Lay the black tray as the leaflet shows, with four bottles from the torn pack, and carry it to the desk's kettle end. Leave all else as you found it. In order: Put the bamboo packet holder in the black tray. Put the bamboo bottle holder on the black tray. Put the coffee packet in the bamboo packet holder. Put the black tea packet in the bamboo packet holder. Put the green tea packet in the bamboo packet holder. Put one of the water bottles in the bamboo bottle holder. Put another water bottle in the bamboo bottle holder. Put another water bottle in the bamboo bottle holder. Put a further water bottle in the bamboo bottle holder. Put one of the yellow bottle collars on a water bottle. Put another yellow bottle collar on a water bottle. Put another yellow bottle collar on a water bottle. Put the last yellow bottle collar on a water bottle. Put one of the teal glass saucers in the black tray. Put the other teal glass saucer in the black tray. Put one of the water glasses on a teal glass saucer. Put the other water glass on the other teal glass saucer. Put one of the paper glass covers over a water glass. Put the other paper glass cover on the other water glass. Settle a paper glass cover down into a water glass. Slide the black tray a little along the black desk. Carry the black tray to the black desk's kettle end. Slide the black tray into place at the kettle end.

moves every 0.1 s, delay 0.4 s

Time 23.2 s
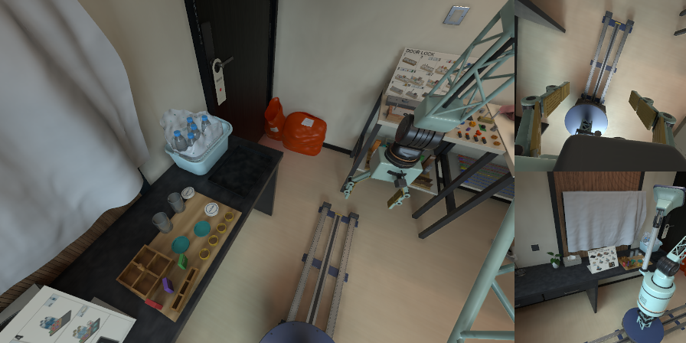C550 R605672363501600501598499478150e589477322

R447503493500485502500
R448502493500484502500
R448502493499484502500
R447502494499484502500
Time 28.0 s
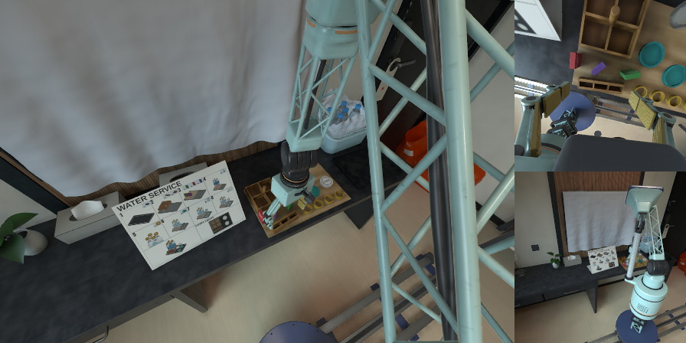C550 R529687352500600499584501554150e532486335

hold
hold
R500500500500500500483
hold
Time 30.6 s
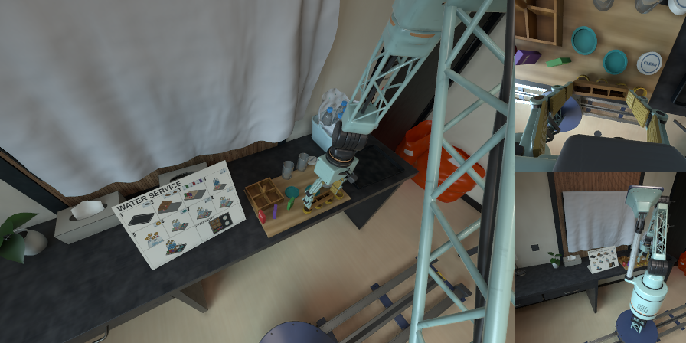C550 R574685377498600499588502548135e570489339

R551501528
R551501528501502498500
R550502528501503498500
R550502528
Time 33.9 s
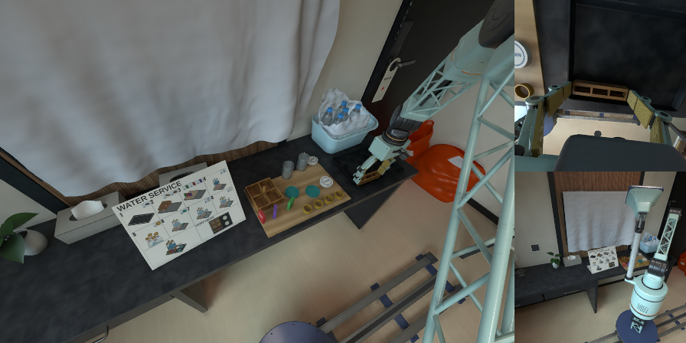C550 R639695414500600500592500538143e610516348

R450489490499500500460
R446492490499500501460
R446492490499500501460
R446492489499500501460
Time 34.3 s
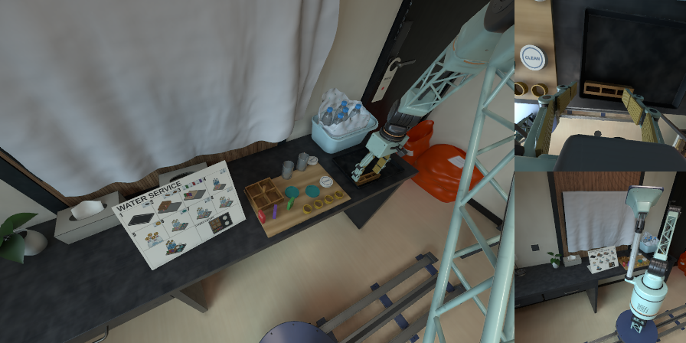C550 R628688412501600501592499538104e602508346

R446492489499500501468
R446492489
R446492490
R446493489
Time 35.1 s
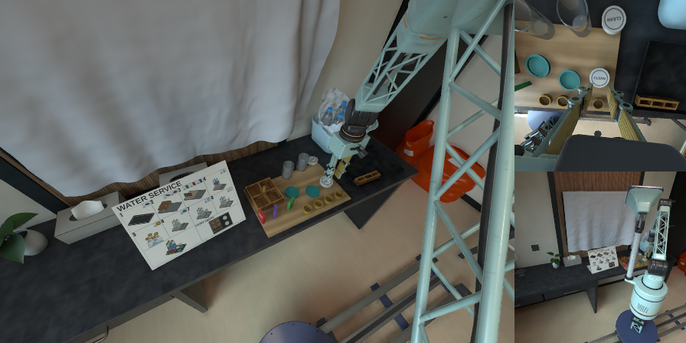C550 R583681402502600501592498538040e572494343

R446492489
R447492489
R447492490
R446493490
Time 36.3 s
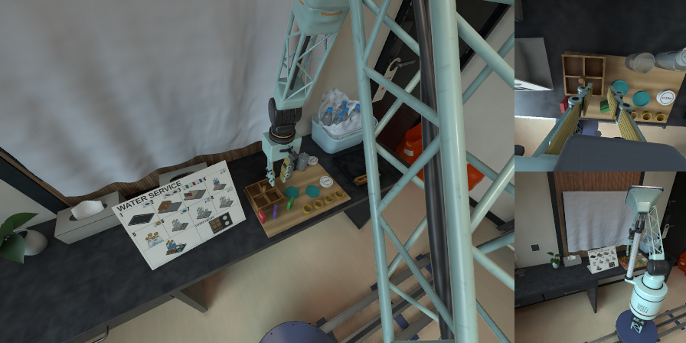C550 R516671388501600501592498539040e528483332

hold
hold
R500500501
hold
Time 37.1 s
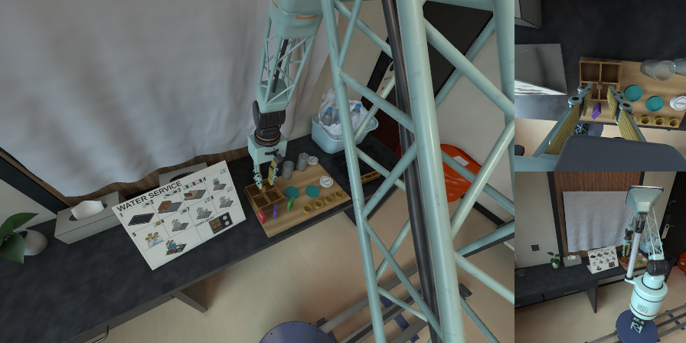C550 R508672387500600500592500539040e523485332

R499527500
R499525500
R499517500
R499508500
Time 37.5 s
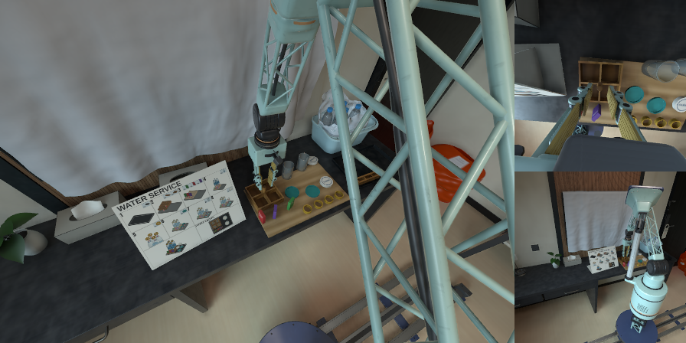C550 R508677387500600500592500539040e522488335

hold
hold
R500500500500500500473
hold
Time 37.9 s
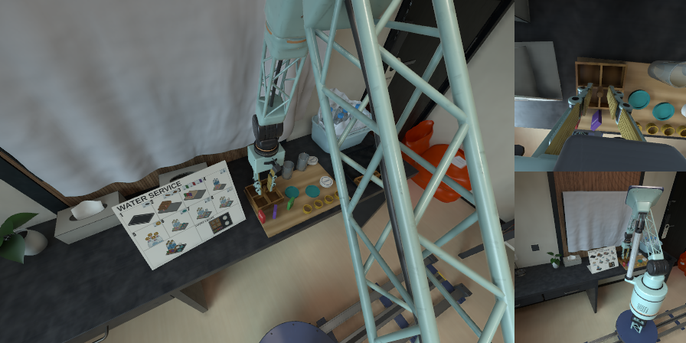C550 R507685387500600500592500539040e520494340

hold
hold
hold
hold
hold
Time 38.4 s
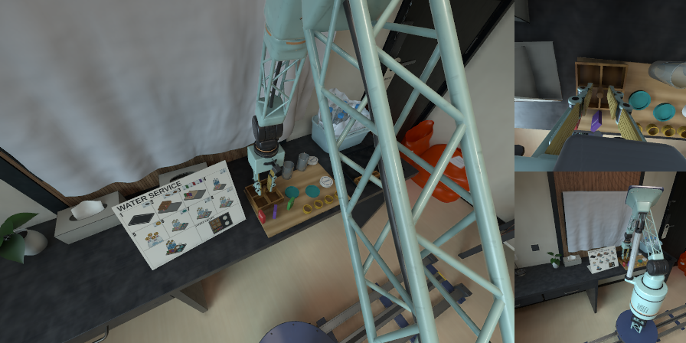C550 R507685387500600500592500539037e520494340

hold
R500500500500500500497
hold
hold
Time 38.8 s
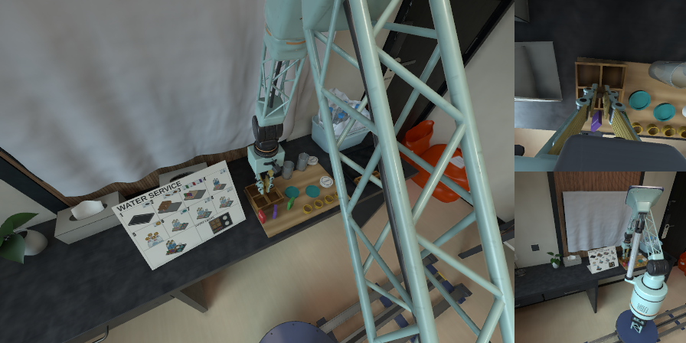C550 R507685387500600500592500539015e520494340

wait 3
R500493500
R501485500
R502470500
R505459501
R513452503
R524453505
R536463507499501500500
R546474509
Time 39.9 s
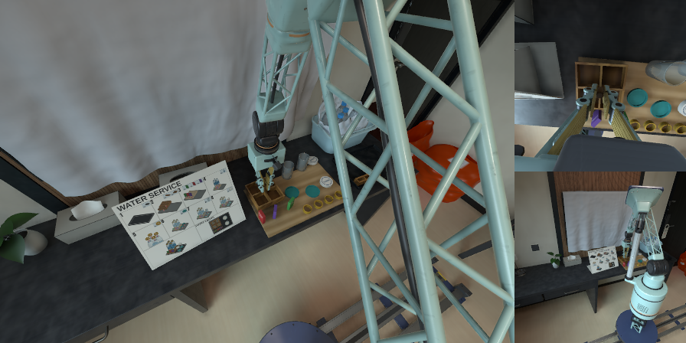C550 R508677387500600500592500539015e523486333

R552486511
R556493511500501499500
R556497512
R556499513500501499500
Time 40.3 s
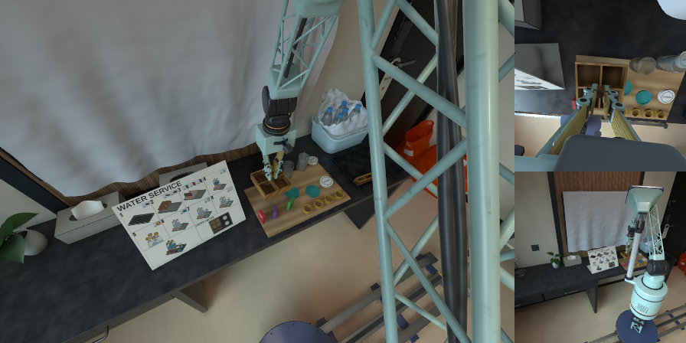C550 R519659389499600500592501538015e534476325

R555501515
R555504516500502498500
R554505518
R554506518
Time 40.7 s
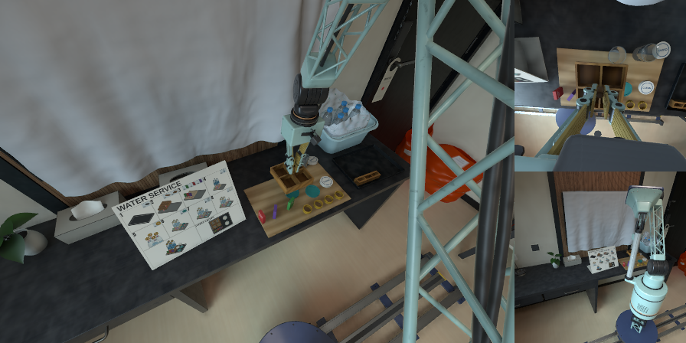C550 R542656394499600500593501537015e549476326

R554507520501501498500
R552510522
R551511524501501498500
R550513524
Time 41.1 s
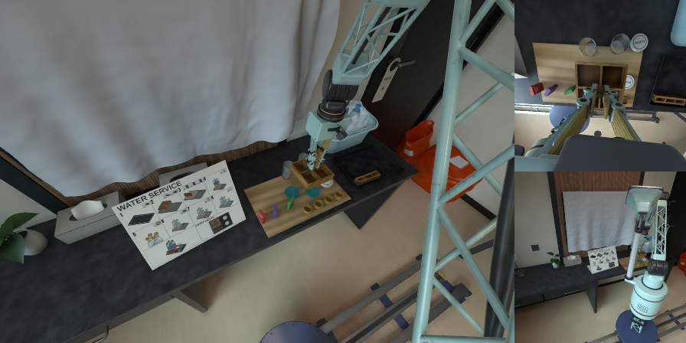C550 R565657401499600499593502536015e563480331

R549514526501501498500
R548516527
R547517529501502498500
R547518529
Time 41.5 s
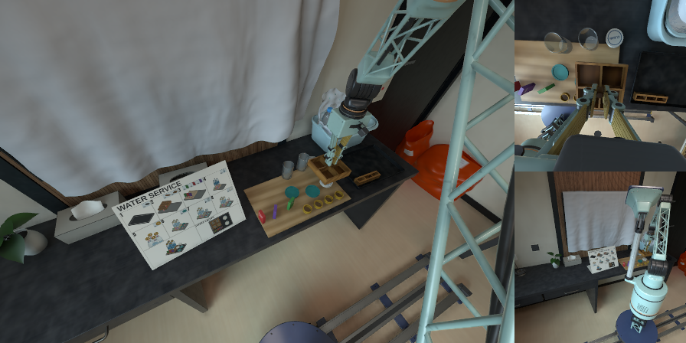C550 R587661410499600499594502534015e576488337

R546519530
R545519529502501499500
R542518528
R538517524502501498500
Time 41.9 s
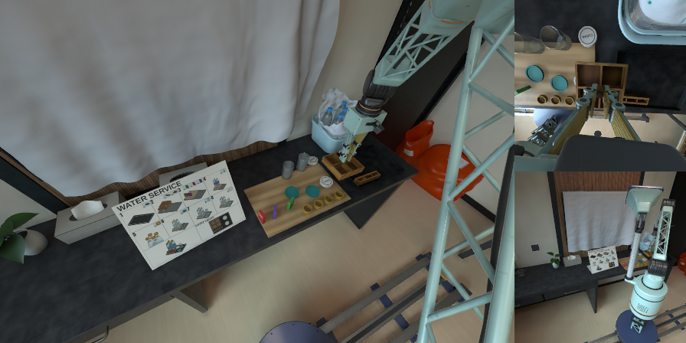C550 R607668422499600498595502532015e588500345

R524516517
R511514509
R502509503
R500504501
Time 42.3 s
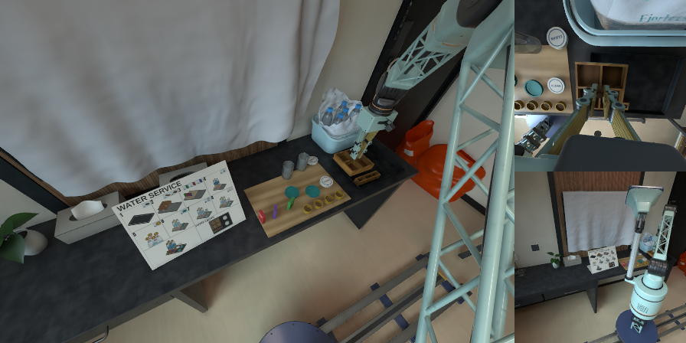C550 R625675433498600498595502531015e599514352

hold
hold
hold
R499503501501500500500
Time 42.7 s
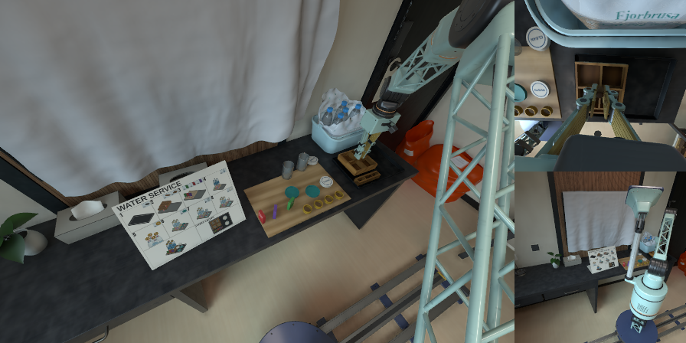C550 R630680436499600499595501531015e600518353

R499508502
R499512502
R499514502
R499512501
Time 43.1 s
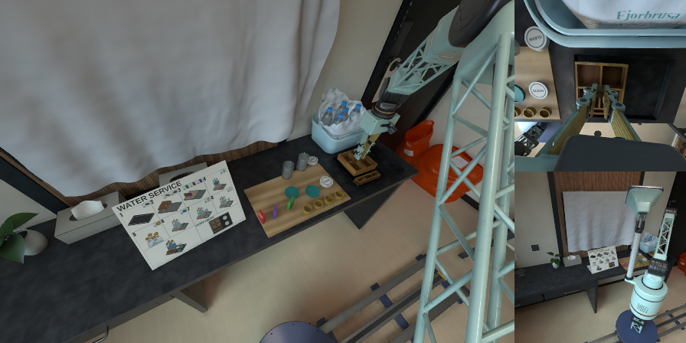C550 R630680437500600500595500531015e600518353

R499508501500500500516
R500503500
hold
hold
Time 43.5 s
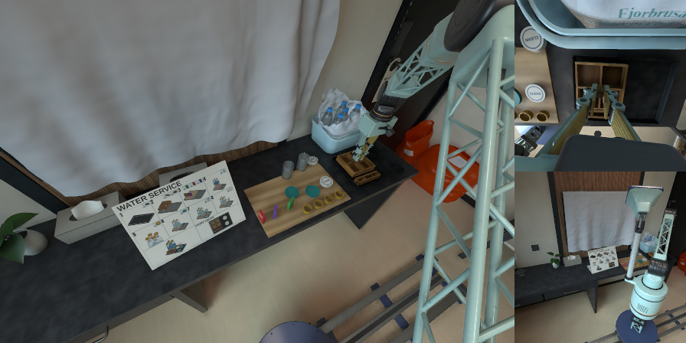C550 R629685437500600500595500531015e600522355

hold
hold
R500494500
R500486500
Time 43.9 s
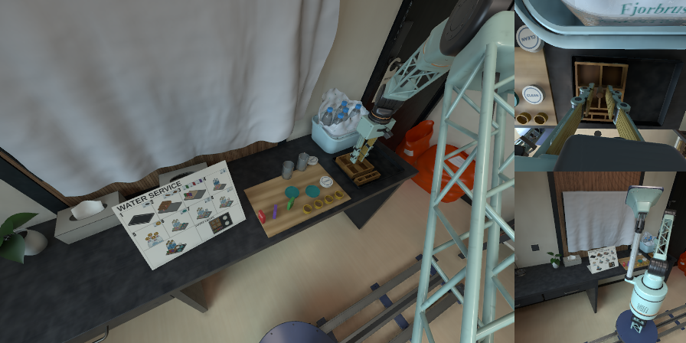C550 R629687437500600500595500531032e601522356

R498472499
R495463497
R485459490499502500500
R475463482499503500497
R464476476499505500500
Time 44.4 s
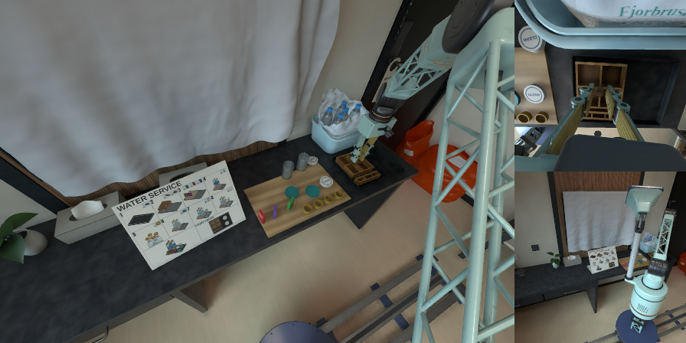C550 R629683437500600500595500531032e600518354

R458489472499505500500
R455500470499506501500
R455503469498506501500
R455504469498506501500
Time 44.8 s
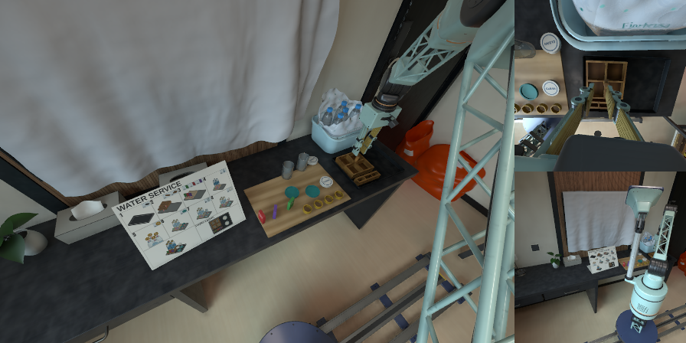C550 R622667432501600501596499528031e593503346

R454505470498505501500
R454505468499505501500
R455504469499506501500
R455504469498506502500
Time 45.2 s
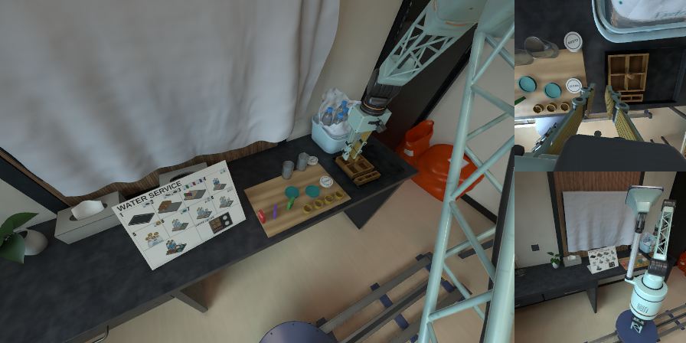C550 R603666419501600501598499520028e582494341

R455504470498506502500
R454505470498505502500
R454505470499505501500
R455504469499506501500
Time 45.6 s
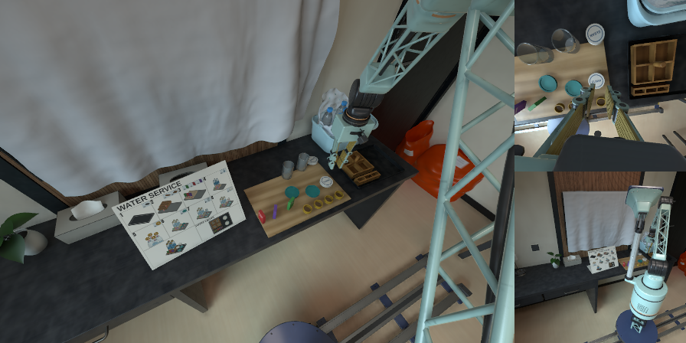C550 R584668406502600502599498511028e571487337

R455504469499506501500
R455504470498506502500
R455504470498505502500
R455504469499505502500
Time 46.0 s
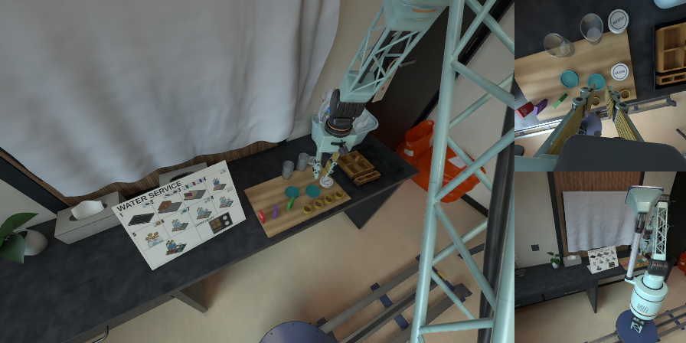C550 R565670393501600501600499503028e559482333

R455504469499506501500
R455504469499506501500
R455505470498505501500
R459504472498505502500
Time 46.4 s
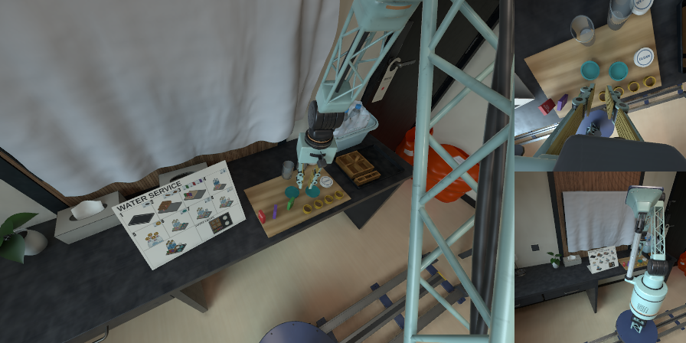C550 R546671380501600501600499495028e546479330

R464505477499505502500
R477508484
R488510493
R498508498
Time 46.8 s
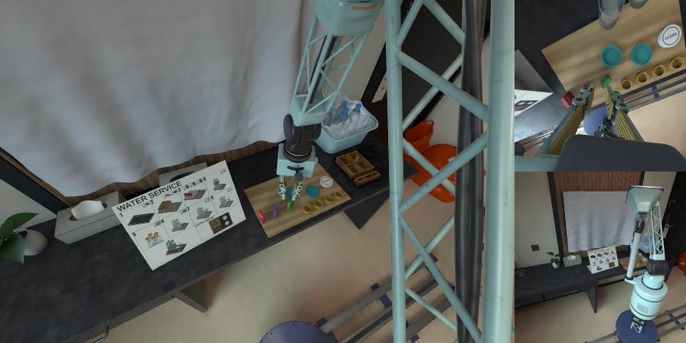C550 R528673367502600501599498487028e532478327

R500503500
hold
hold
R500501500
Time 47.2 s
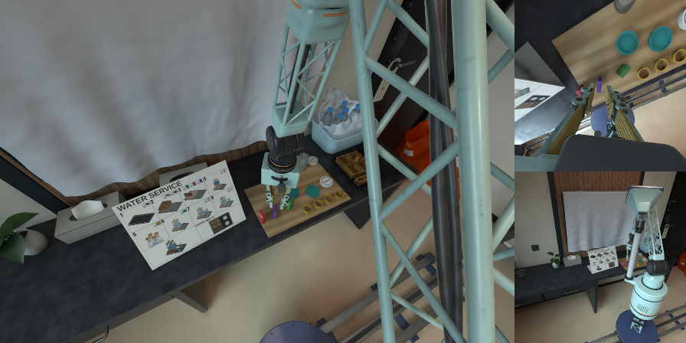C550 R519676362501600501599499483028e527479327

hold
hold
hold
R500505500
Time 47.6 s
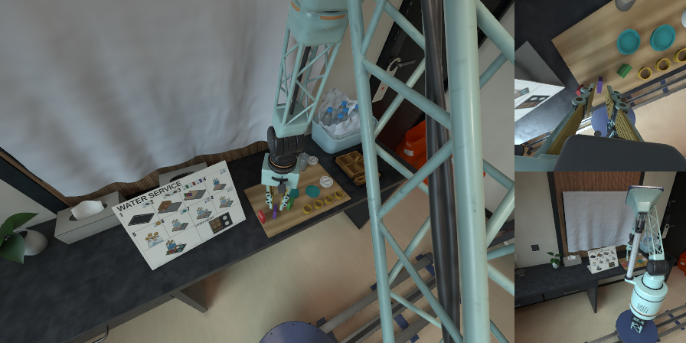C550 R519677362500600500599500483028e527480328

R500511500
R499519500
R499522500
R499520500
R499514500
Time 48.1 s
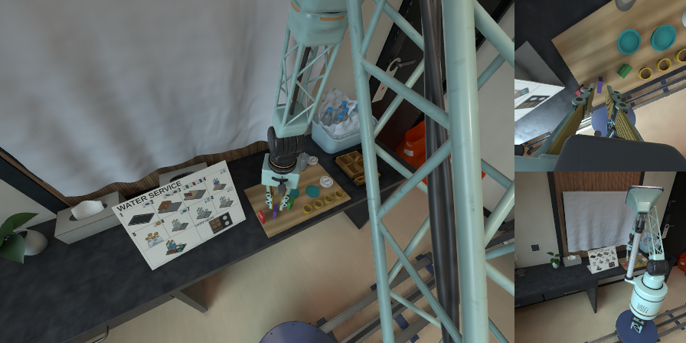C550 R519678362500600500599500483028e527481330

R499507499
hold
hold
R500499500500500500483
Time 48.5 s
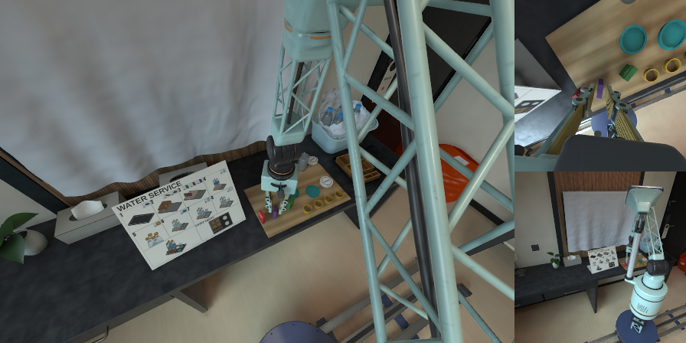C550 R519687362500600500599500483028e525488336

hold
hold
hold
hold
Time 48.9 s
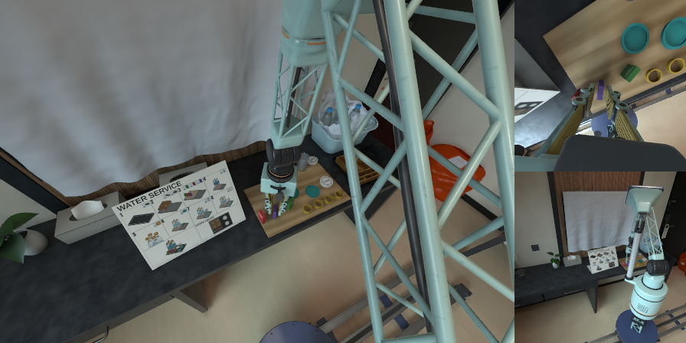C550 R519688362500600500599500483028e525488336

hold
R500494501
R501485501
R503470501
R508460502500501500500
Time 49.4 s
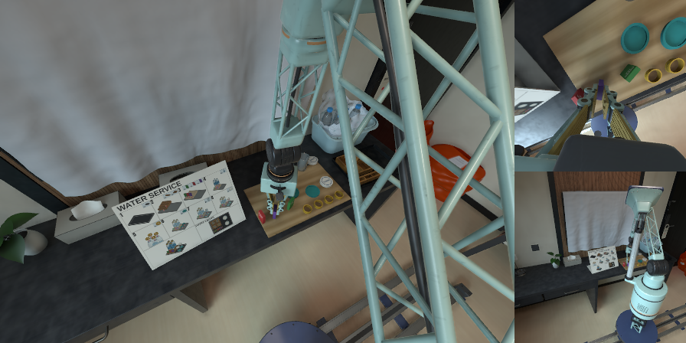C550 R519688362500600500599500483012e525488336

R520458508500505500500
R533465514499508500500
R544480520499510500500
R550493522500511500500
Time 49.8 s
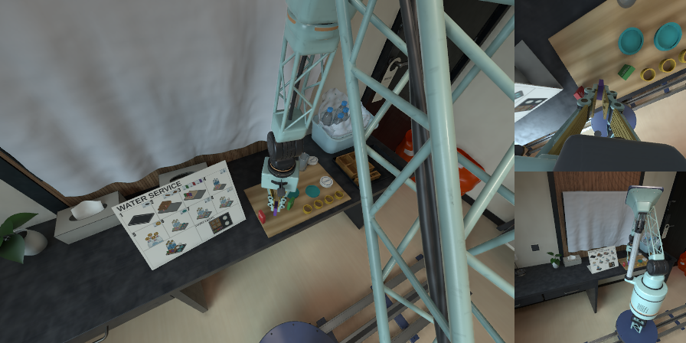C550 R520677362500600501598500483012e528479328

R553503523500511499500
R554505523500512499500
R554505522500512498500
R554505523500512498500
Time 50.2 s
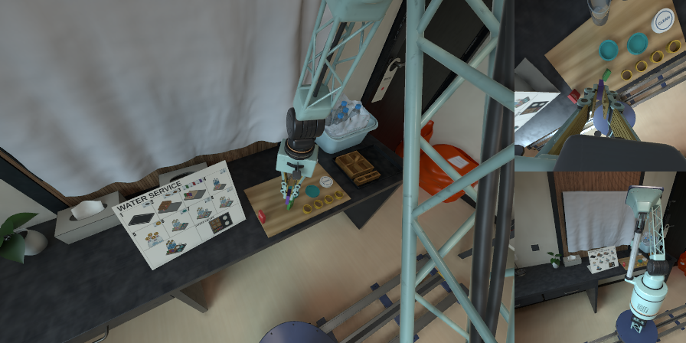C550 R537667369499600500595501470012e542474323

R553505522500512498500
R554505523501512498500
R554505523501512498500
R554505523501512498500
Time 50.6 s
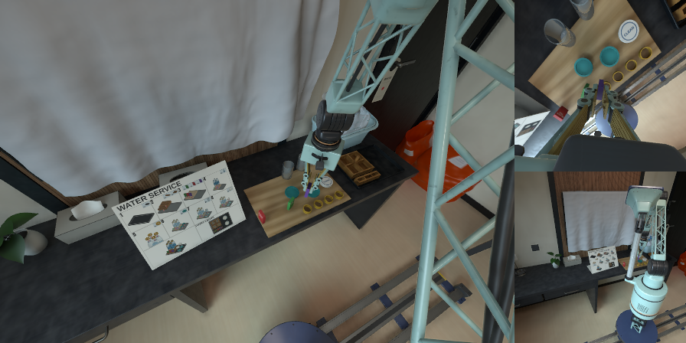C550 R559668379498600499589501454012e558478329

R553506523501512498500
R553505522501511498500
R554506523501512498500
R554505523501512498500
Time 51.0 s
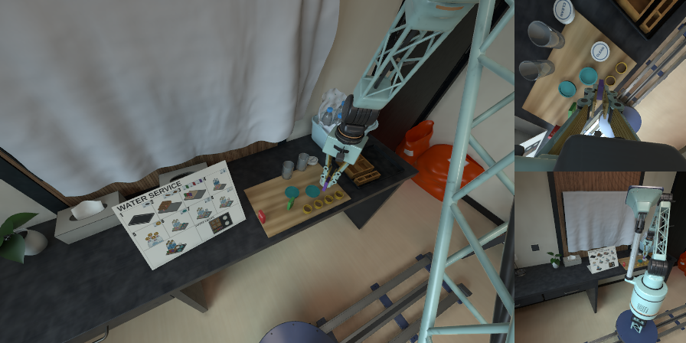C550 R581670388498600499579501439012e572483332

R554505523501512498500
R554505523501512498500
R554506522501512498500
R553506523501512498500
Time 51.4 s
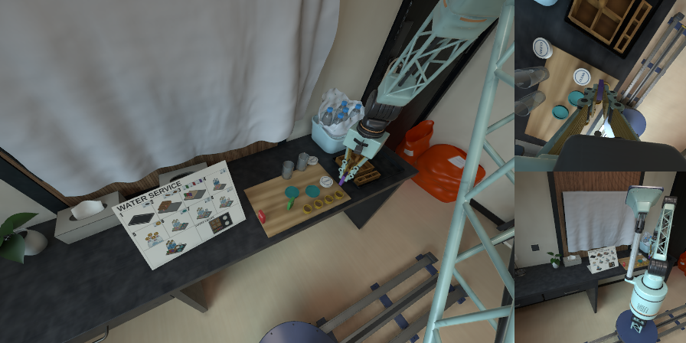C550 R603672398498600499568501427012e586490336

R553506523501511498500
R553505522501511498500
R550506521501511498500
R544506519502510498500
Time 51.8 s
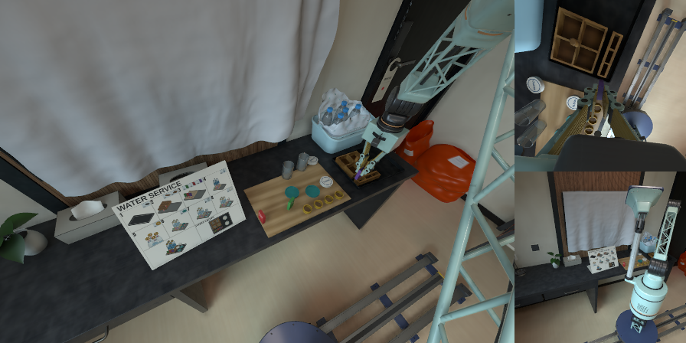C550 R625674407498600499555500416012e599498339

R530509513502507498500
R515511506
R504509502
R501505500501500498500
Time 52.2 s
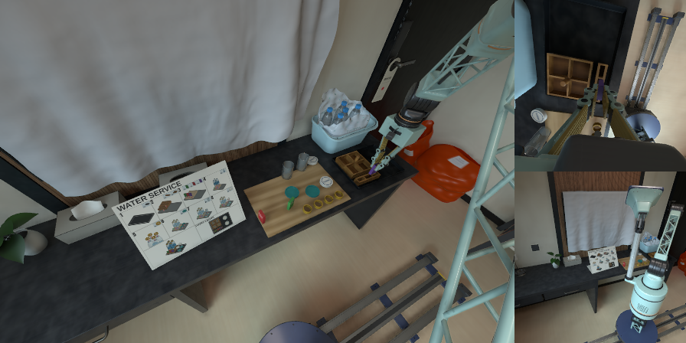C550 R645676416498600499541500409012e611508342

hold
hold
hold
R499503501
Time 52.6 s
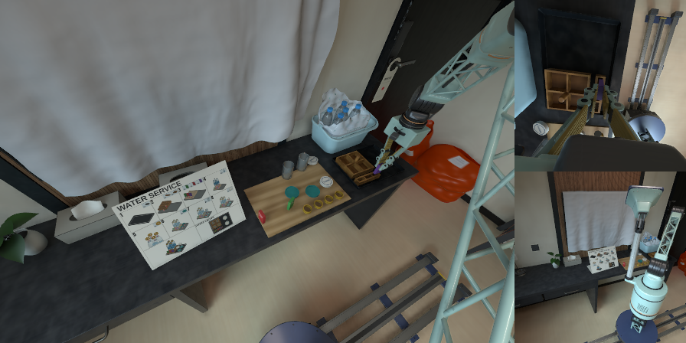C550 R649679418499600500539500408012e613511343

R498508502
R498515502
R499520501
R500517501
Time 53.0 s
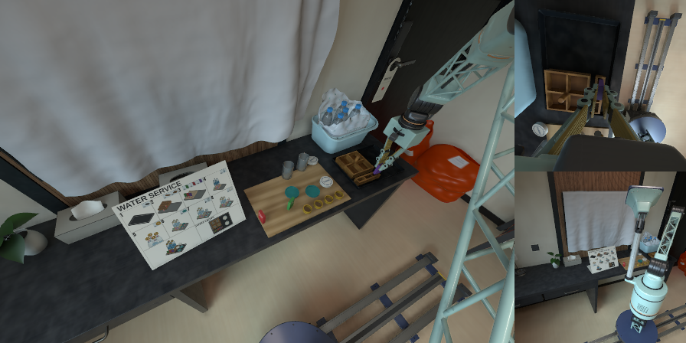C550 R649680418500600500539500408012e613511344

R500511500500500500511
R500505500
hold
R500500500
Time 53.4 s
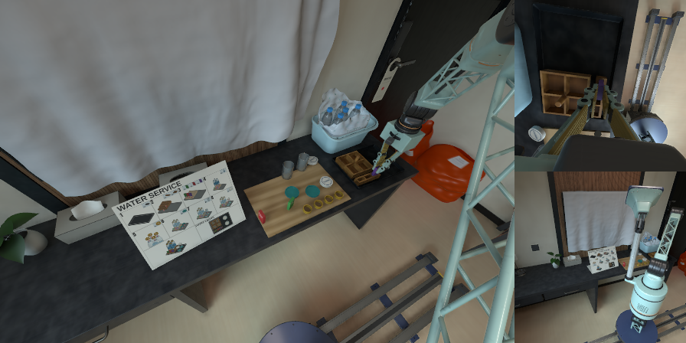C550 R649687418500600500538500408012e614516346

hold
hold
hold
hold
